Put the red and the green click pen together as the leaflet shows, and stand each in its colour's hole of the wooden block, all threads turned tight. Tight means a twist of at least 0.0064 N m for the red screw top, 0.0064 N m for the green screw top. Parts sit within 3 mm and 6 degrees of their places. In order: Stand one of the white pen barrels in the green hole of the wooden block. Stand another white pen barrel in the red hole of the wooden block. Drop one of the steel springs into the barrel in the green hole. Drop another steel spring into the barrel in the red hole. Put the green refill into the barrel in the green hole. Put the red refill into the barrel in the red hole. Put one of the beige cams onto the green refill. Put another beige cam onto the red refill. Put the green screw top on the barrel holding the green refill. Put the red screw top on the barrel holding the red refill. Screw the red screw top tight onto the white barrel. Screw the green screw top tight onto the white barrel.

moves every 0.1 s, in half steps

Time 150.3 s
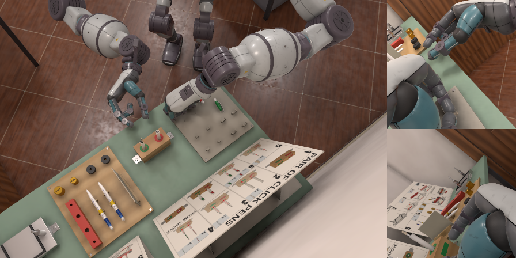C570 R458745348554505416416500445017t521532654i523584655m509554593e374781482 L493757358500600499588500547000t524451634i528434636m509445593e611732423

Lt500498498i500502498m500500498
L500502500t500497498i500503498m500501496
hold
Lm500500496
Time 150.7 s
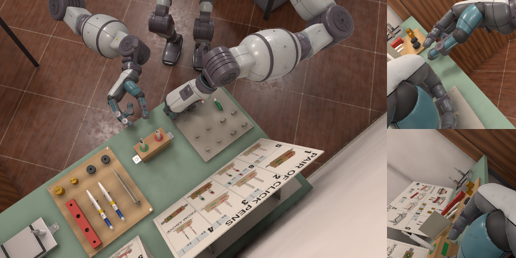C570 R458745348554505416416500445017t521532654i523584655m509554593e374781482 L493757359500600500588500547000t524452633i528435635m509446590e611733423

Lm500500496
Lm500500496
Lm500500496
Lm500500497
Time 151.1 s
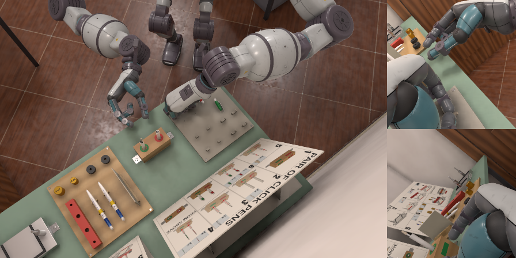C570 R458745348554505416416500445017t521532654i523584655m509554593e374781482 L493757359500600500588500547000t524452633i528435635m509446585e611733423

Lm500499497
L500500500
L500498500
L500494500
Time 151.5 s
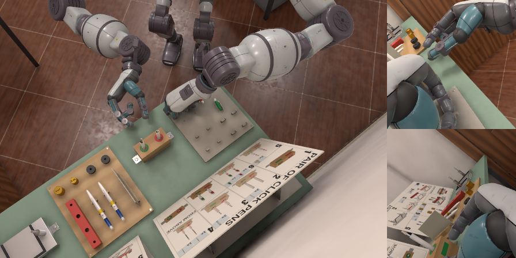C570 R458746348554505416416500445017t521532654i523584655m509554593e374781482 L493757359500600500588500547000t524452633i528435635m509445582e611732423

L500492500i500502499
L500492500t500498499m500500501
Lm500500502
hold
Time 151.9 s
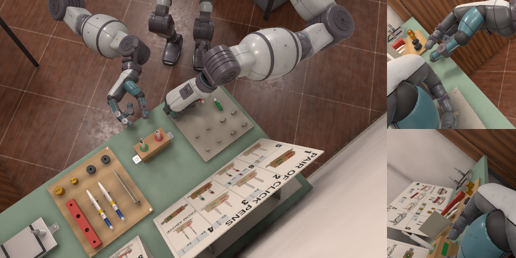C570 R458745348554505416416500445017t521532654i523584655m509554593e374781482 L493755359500600499588500547000t524452633i528434635m509445583e611732423

Lm500500502
hold
hold
L500500500498500499500
L500500500494500495500
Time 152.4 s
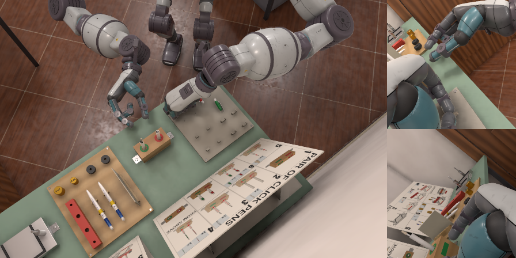C570 R458745348554505416416500445017t521532654i523584655m509554593e374781482 L493756358501600498588500547000t524452633i528434635m509445585e611732422

L499498502490500495500
L499498502485500492500
L499498502481500491500
L497498503478500490500
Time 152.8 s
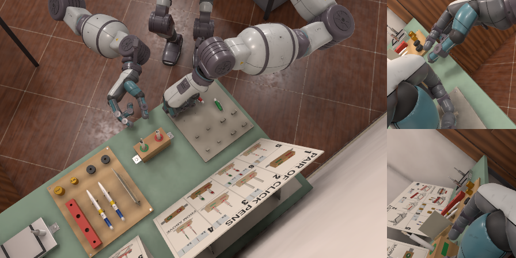C570 R458745348554505416416500445017t521532654i523584655m509554593e374781482 L493755358507599486588500547000t524452633i528434635m509445585e611731422

L497498505478500488500
L497498505473500487500
L497498505470500484500
L497500505470500484500
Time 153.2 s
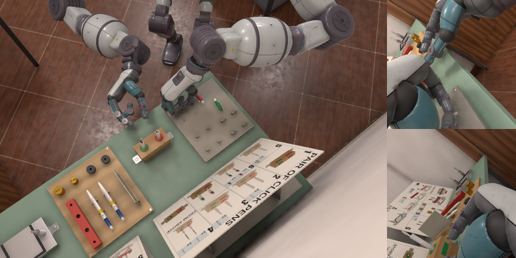C570 R458745348554505416416500445017t521532654i523584655m509554593e374781482 L493754359518593467588500548000t524452633i528435635m509445585e611731422

L495498506468500484500
L496498507466500483500
L496498507465500481500
L496500507465500481500e488506493
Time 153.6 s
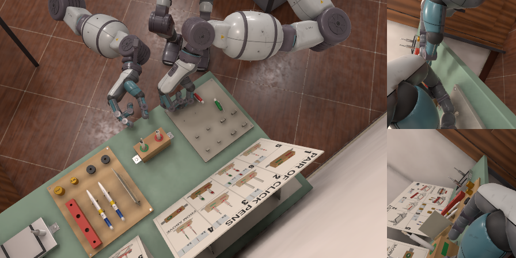C570 R458745348554505416416500445017t521532654i523584655m509554593e374781482 L492753359529579445588500548000t524452633i528435635m509445585e609733421

L493502506465500481500t501497499m500500499
L495502506466500483500m500500498
L496502507466500483500
L496502507465500481500m500500498
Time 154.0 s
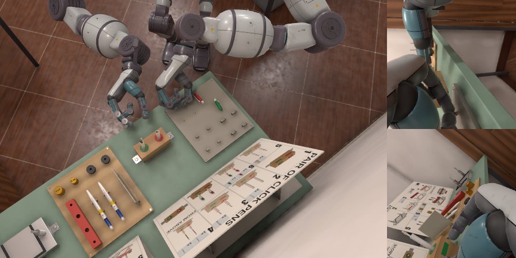C570 R458745348554505416416500445017t521532654i523584655m509554593e374781482 L492753359538558428588501547000t524451633i528434635m509445583e606736421

L495504506468500482500
L495504506470500484500i500503499
L497504505470500484500e487512499
L497504505471500485500
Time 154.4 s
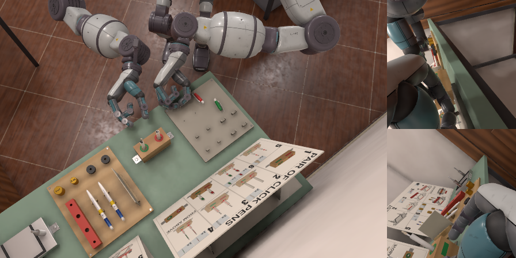C570 R458745348554505416416500446017t521532654i523584655m509554593e374781482 L492752360544535417588501547000t524451633i528435635m509445582e603740421

L495502506473500487500
L497504505478500488500
L499504502480500489500
L499504502483498490500
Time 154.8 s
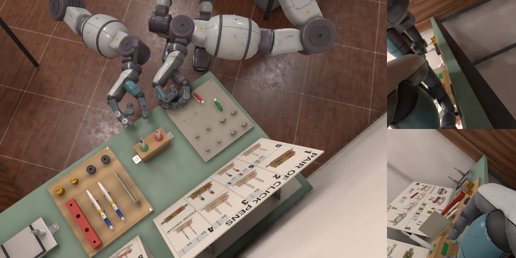C570 R458746348554505416416500445017t521532654i523584655m509554593e374781482 L491752361546517413588501547000t524451633i528435635m509445582e602743421

L499502502488498493500
L499502502490500495500
Le501494498
L500500500
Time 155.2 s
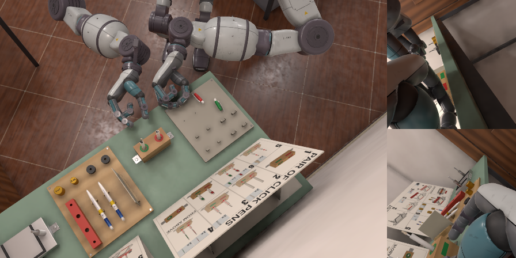C570 R458745348554505416416500445017t521532654i523584655m509554593e374781482 L491752361547510412588501547000t524451633i528435635m509445582e601743421

hold
hold
Lt500499499i500500499m500500503
Lt500501500i500499500
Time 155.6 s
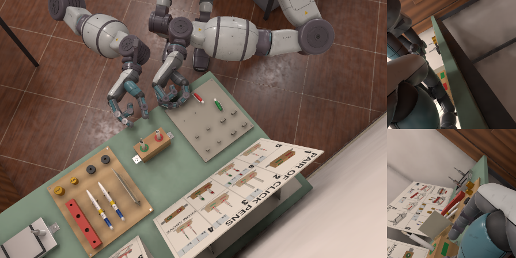C570 R458746348554505416416500445017t521532654i523584655m509554593e374781482 L491752361547511412588501548000t524451633i528434635m509445583e601743421

Lt500504500i499495500m500503506
Lt500507500i499492500m500502505
Lt500509500i499490500m500501505
Lt500506500
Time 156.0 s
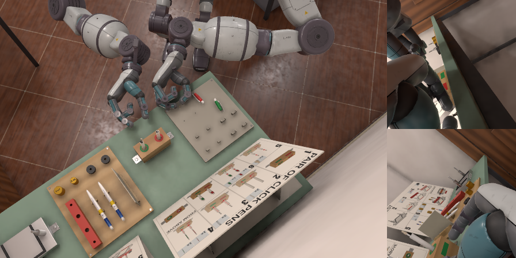C570 R458745348554505416416500445017t521532654i523584655m509554593e374781482 L491752361547511412588501547002t524459633i527425635m509447590e601743421

Lm499498504
hold
L500492500
L500476500m500500501
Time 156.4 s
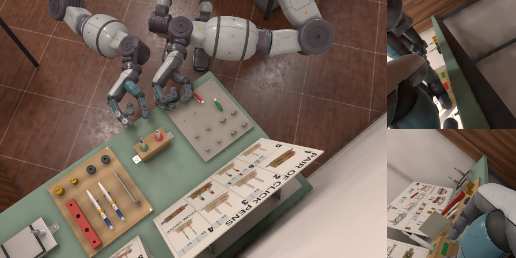C570 R458746348554505416416500445017t521532654i523584655m509554593e374781482 L491751361547510412588501547006t524461633i527423635m508445593e601743421

L501468498510502505500
L501472498529504515500
L503478497544506523500
L505486494553506526500e528458496
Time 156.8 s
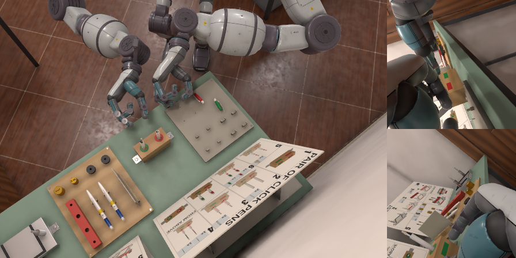C570 R458745348555505416416500445017t521532654i523584655m509554593e374781482 L491747361542536417589501545006t524461633i527423635m508446593e603738420

L504490493558508527500e530452497
L504492493560508527500
L505494490562508528500
L507496488564508527500
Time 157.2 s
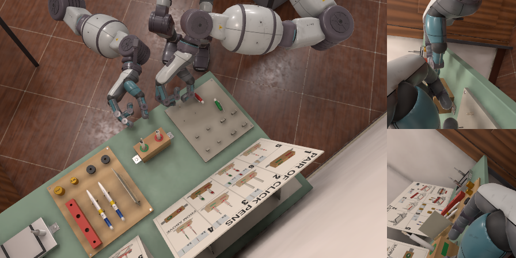C570 R458745348555505416416500445017t521532654i523584655m509554593e374781482 L491747360526575440592500540006t524461633i527423635m508446593e610729420

L506496486563508525500
L506498486561508524500
L506498486561506524500
L506500484560506522500
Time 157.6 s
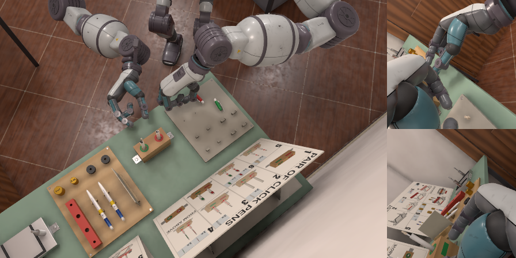C570 R458745348554505416416500446017t521532654i523584655m509554593e374781482 L492747359509597479594499534006t524461633i527423635m508446593e612725420

L504510486551506519500e490502493
L502522491533504513500
L501522496516502506500
L501512498507500502500
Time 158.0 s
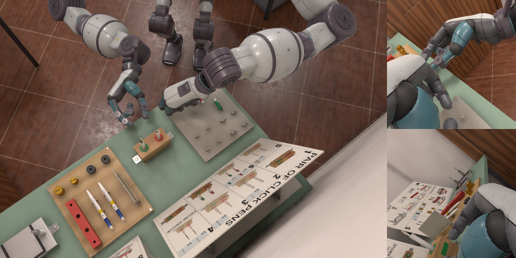C570 R458746348554505416416500445017t521532654i523584655m509554593e374781482 L492751358501600500595500531006t524461633i527423635m508446593e610727419

hold
hold
hold
L496514509497500505500
L496524516495500510500
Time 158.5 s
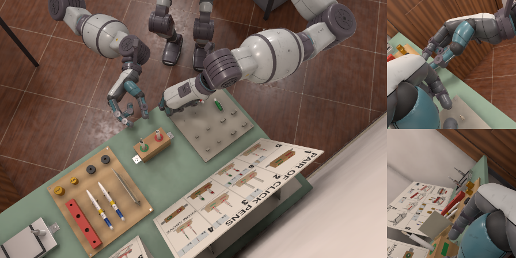C570 R458745348554505416416500445017t521532654i523584655m509554593e374781482 L491752359499600500595501532006t524461633i527423635m508446593e611728420

L498530513
L500526506499500504500
L499518502
hold
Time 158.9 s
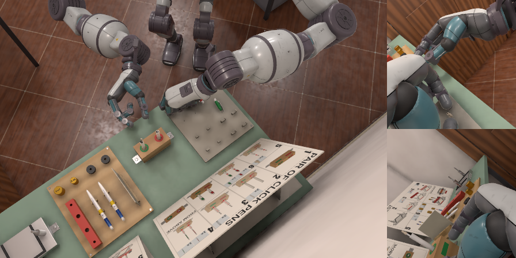C570 R458746348554505416416500445017t521532654i523584655m509554593e374781482 L491757361495600498595505532006t524461633i527423635m508446593e613731423

hold
Lt500499500
hold
hold
L499502498
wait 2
L500502500
hold
Lt500497500i500504500
Lt500496500i500505500
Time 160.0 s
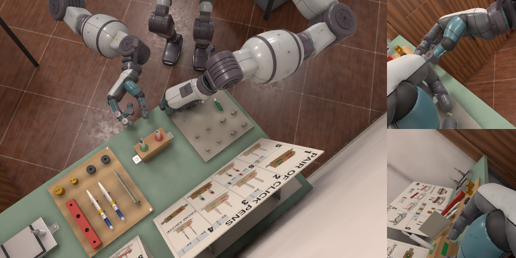C570 R458745348554505416416500445017t521532654i523584655m509554593e374781482 L491757361495600498595505532003t524459633i527425635m508446593e613731423

hold
Lt500497500i501505500
Lt500497500i501505500
hold
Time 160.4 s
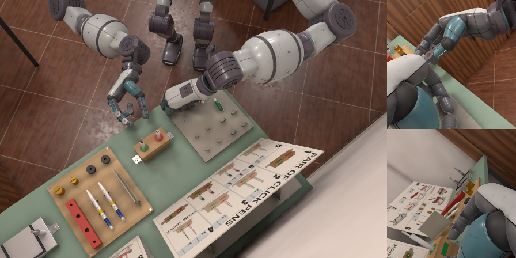C570 R458745348554505416416500445017t521532654i523584655m509554593e374781482 L491757361495600498595505532000t524455633i528431635m508446593e613731423

Lt500497500i500505500
Lt500497500
Lt500501500i499500500
Lt500499499i500501499m500500498
Lt501498498i501502498m500501496
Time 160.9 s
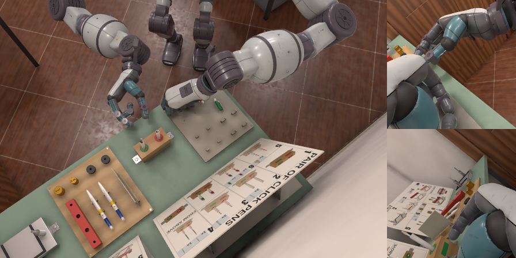C570 R458745348554505416416500445017t521532654i523584655m509554593e374781482 L491757361495600498595505532000t524454633i528433635m508446592e613731423

hold
Lt501497499m500500496
Lm500500496
Lm500500496
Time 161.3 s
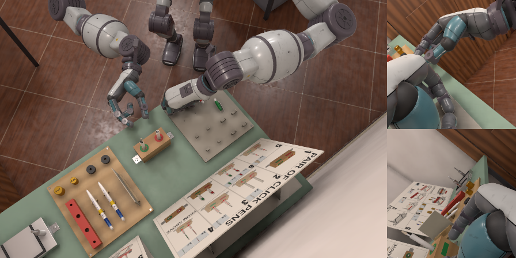C570 R458745348554505416416500445017t521532654i523584655m509554593e374781482 L491757361495600498595505532000t524453632i528433634m508446587e613731423

Lm500500496
hold
Lm500500497
Lm500499497
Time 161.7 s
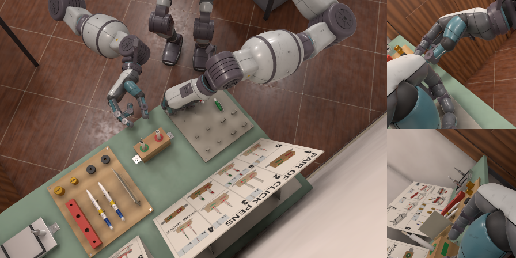C570 R458745348554505416416500445017t521532654i523584655m509554593e374781482 L491757361495600498595505532000t524453633i528433634m508446583e613731423

hold
hold
L500492500
L500474500
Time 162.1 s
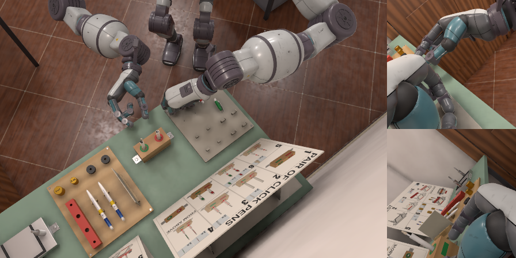C570 R458746348554505416416500445017t521532654i523584655m509554593e374781482 L491756361495600498595505532000t524453633i528433634m508445581e613731423

L495454489
L487436470498500501500
L480426452e463466459
L476424438498500501500e455462453
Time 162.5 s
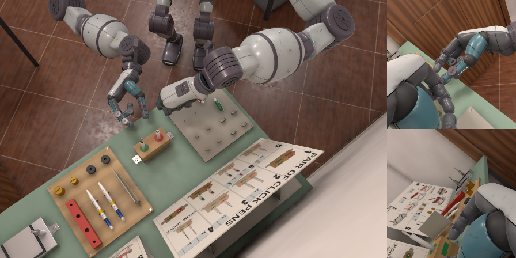C570 R458745348554505416416500446017t521532654i523584655m509554593e374781482 L488742353494600497595506531000t524453633i528433634m508445581e608726418

L472426431
L471432427498500501500
L470440423496500501500
L469452421496500501500
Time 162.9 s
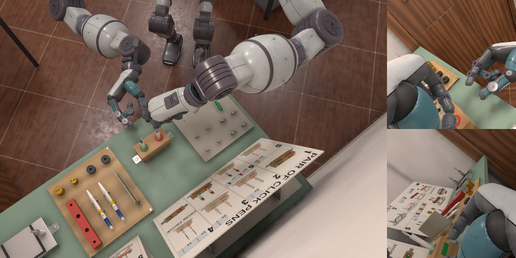C570 R458745348554505416416500446017t521532654i523584655m509554593e374781482 L481728337494600496595507531000t524453633i528433634m508445581e595719407

L472470431496500501500
L480490452496500501500
L488500472
hold
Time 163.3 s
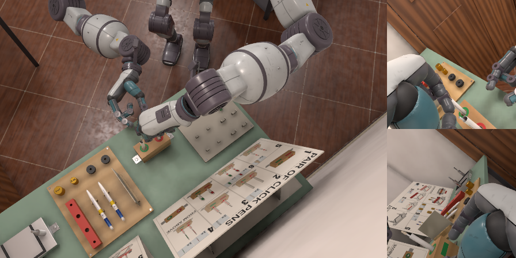C570 R458746348554505416416500446017t521532654i523584655m509554593e374781482 L477725327493600495595508531000t524453633i528433634m508445581e586716402

hold
hold
hold
L499506502e505496503
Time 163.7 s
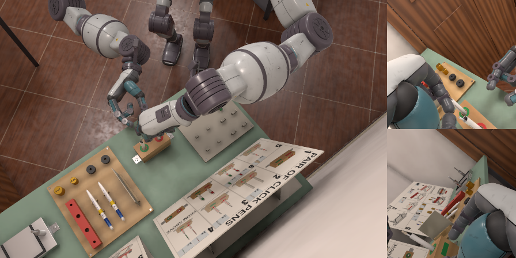C570 R458745348554505416416500445017t521532654i523584655m509554593e374781482 L477725328493600495595508531000t524453633i528433634m508445581e586716402

L498510507
L498510509
L498512507499500498500
hold
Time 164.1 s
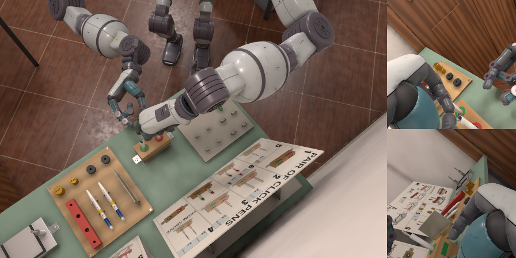C570 R458746348554505416416500445017t521532654i523584655m509554593e374781482 L477728329494600494595508531000t524453633i528433634m508445581e587717403

hold
L500500500
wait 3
L500502500
hold
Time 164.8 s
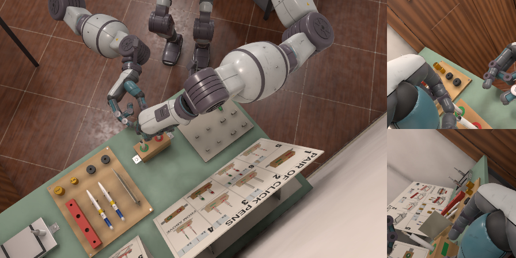C570 R458745348554505416416500445017t521532654i523584655m509554593e374781482 L477728329494600494595508531000t524453633i528433634m508445581e587717403

L500504500
L500504500
hold
hold
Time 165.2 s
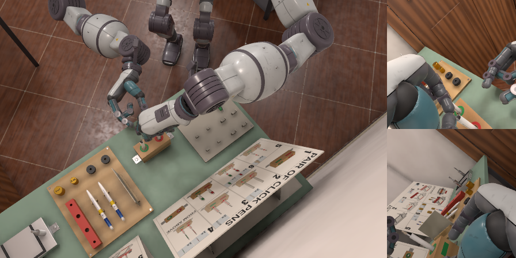C570 R458745348554505416416500445017t521532654i523584655m509554593e374781482 L477728329494600494595508531000t524453633i528433634m508445581e587717403

hold
hold
hold
hold
